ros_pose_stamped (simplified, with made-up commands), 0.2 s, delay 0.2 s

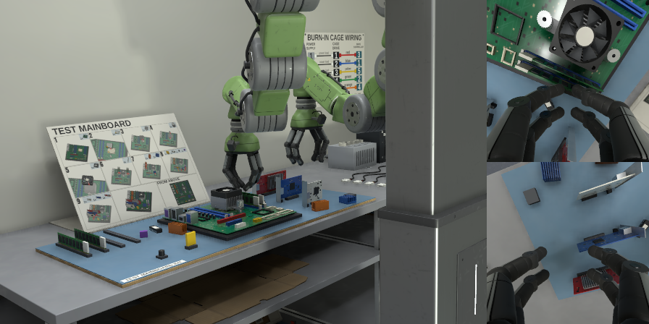R 492 -334 980, 0 0 -100, 26 97 0, 56, tips 19 -36 146, 18 36 147, -18 36 147, -18 -36 147. L 532 -108 936, 2 -1 -100, 91 41 1, 9, tips 19 12 146, 18 -13 147, -18 -12 146, -18 12 146. Base. Camera -613 968 1258, 72 -68 -16, -69 -72 -4
right_pose: {position: {x: 0.4917, y: -0.3345, z: 0.9796}, orientation: {x: -0.129, y: -0.992, z: -0.002, w: 0.000}}
right_gripper: {position: 0.0557}
right_thumb: {thumb_x: 0.0186, thumb_y: -0.0359, thumb_z: 0.1464}
right_index: {index_x: 0.0184, index_y: 0.0358, index_z: 0.1467}
right_middle: {middle_x: -0.0184, middle_y: 0.0357, middle_z: 0.1466}
right_ring: {ring_x: -0.0184, ring_y: -0.0359, ring_z: 0.1467}
left_pose: {position: {x: 0.5317, y: -0.1080, z: 0.9364}, orientation: {x: 0.542, y: 0.841, z: 0.000, w: 0.013}}
left_gripper: {position: 0.0093}
left_thumb: {thumb_x: 0.0185, thumb_y: 0.0124, thumb_z: 0.1461}
left_index: {index_x: 0.0184, index_y: -0.0128, index_z: 0.1465}
left_middle: {middle_x: -0.0184, middle_y: -0.0122, middle_z: 0.1462}
left_ring: {ring_x: -0.0184, ring_y: 0.0123, ring_z: 0.1463}
base: {forward: 0.0000, left: 0.0000, turn_left: 0.000}

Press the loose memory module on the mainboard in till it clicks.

right_pose: {position: {x: 0.4916, y: -0.3345, z: 0.9796}, orientation: {x: -0.129, y: -0.992, z: -0.002, w: 0.000}}
right_gripper: {position: 0.0560}
right_thumb: {thumb_x: 0.0186, thumb_y: -0.0355, thumb_z: 0.1465}
right_index: {index_x: 0.0184, index_y: 0.0361, index_z: 0.1467}
right_middle: {middle_x: -0.0184, middle_y: 0.0361, middle_z: 0.1467}
right_ring: {ring_x: -0.0184, ring_y: -0.0362, ring_z: 0.1467}
left_pose: {position: {x: 0.5140, y: -0.1125, z: 0.9362}, orientation: {x: 0.694, y: 0.720, z: 0.000, w: 0.001}}
left_gripper: {position: 0.0087}
left_thumb: {thumb_x: 0.0186, thumb_y: 0.0124, thumb_z: 0.1460}
left_index: {index_x: 0.0184, index_y: -0.0125, index_z: 0.1464}
left_middle: {middle_x: -0.0184, middle_y: -0.0132, middle_z: 0.1462}
left_ring: {ring_x: -0.0184, ring_y: 0.0122, ring_z: 0.1463}
base: {forward: 0.0001, left: 0.0000, turn_left: 0.000}
